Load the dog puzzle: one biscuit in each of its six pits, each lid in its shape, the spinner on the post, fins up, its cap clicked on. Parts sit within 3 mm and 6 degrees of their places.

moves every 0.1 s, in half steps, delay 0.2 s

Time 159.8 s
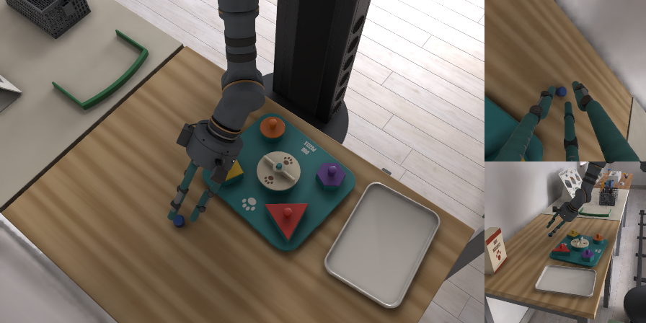C561 R465730357454574451448433446043e498627427

R494514492500500500460
R497508497500498500460
R500502500500498500463
hold
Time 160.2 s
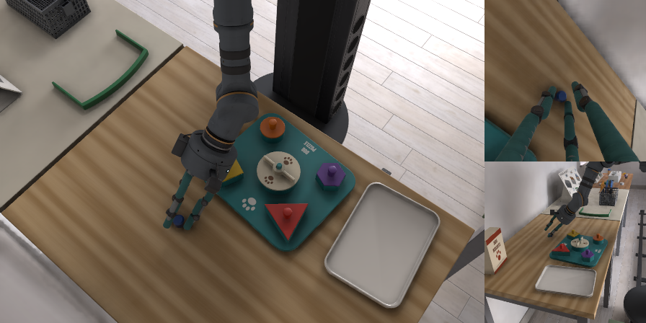C561 R462734355454574451449433447037e497632425

hold
hold
hold
hold
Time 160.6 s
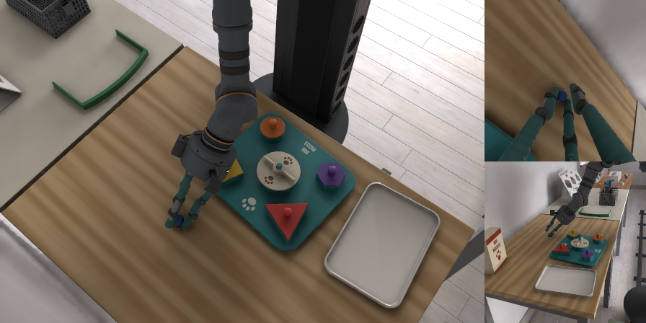C561 R462735355454574451449433446030e496632425

hold
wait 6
R504476502
R515450506
R542442520
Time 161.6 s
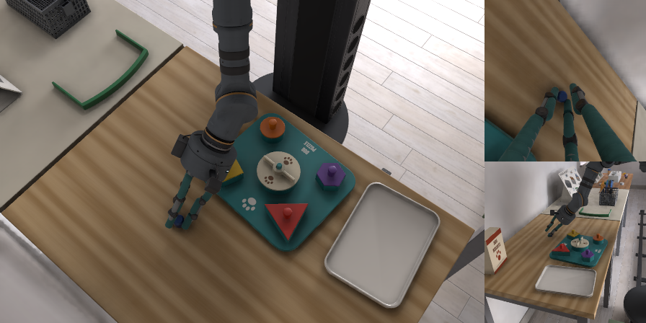C561 R463734355454574451449433446029e496632425

R568448532503496500500
R584456539504494502500e553448526
R590464543504494502500e557454531
R593472543504494502500e560460528
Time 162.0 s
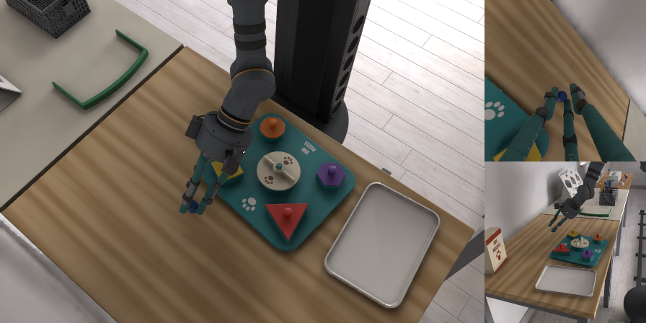C561 R473722360456574450450433445029e502621429

R593476543503494500500
R595478543501492502500
R597482545500492503500
R594488544500492500500
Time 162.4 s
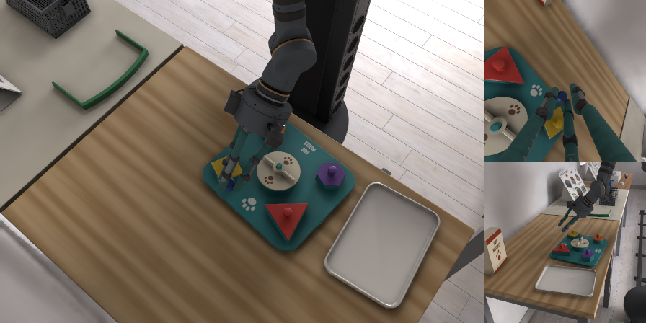C561 R494716369458575449454433441029e514612436

R588494541499492498500
R571500532499492498500
R550504523
R527504511
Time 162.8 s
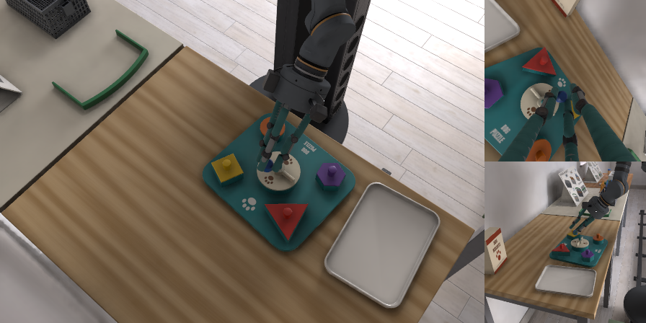C561 R513713378461574445458433440029e527608443

hold
R500500500
hold
hold
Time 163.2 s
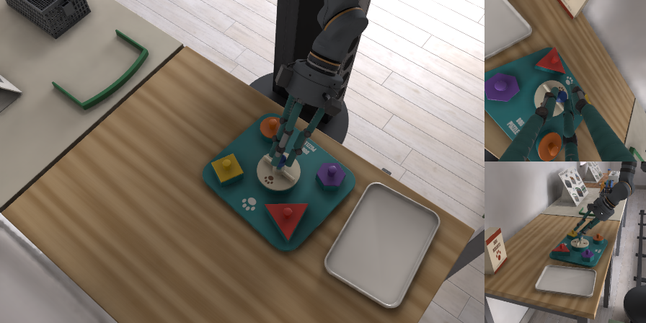C561 R518714380462574445458433439029e531608444

hold
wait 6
R500502500
R500510500
R498520501
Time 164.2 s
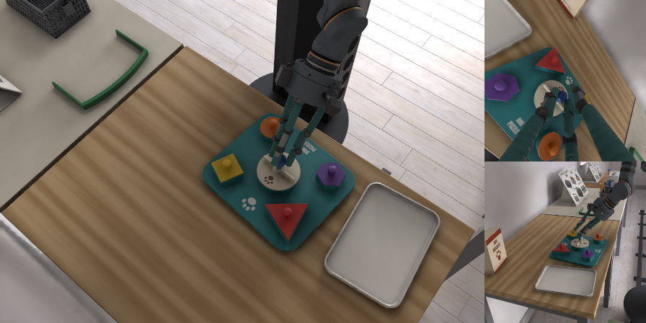C561 R518714380462574445458433439029e531608444

R500522500499498498500
R501518502
R501516502
R500514500
